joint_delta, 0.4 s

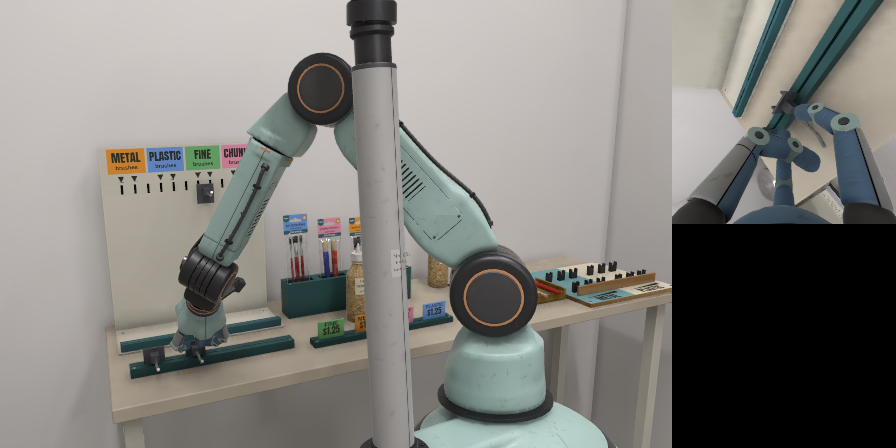R joints -51 31 117 -94 39 -42, 438 335 972, 70 -4 -71, -71 5 -71, 33, tips 0 28 102, 20 11 146, -20 11 147. Torso joints 302. Base. Camera -608 554 1410, 87 -44 -20, -46 -89 -1

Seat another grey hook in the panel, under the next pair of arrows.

R528539470463486517499t500500500i500499499m500500500 B500500500
